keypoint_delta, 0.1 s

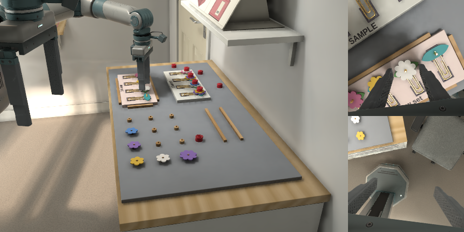R -261 305 645, 0 100 0, -15 0 -99, 128. L -122 562 1362, 0 100 0, -20 0 -98, 59. Base. Camera 616, 0 46 89, 100 1 0

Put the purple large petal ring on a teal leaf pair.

R499500500501499500501500500 L512476463501500500500500500 B500500500
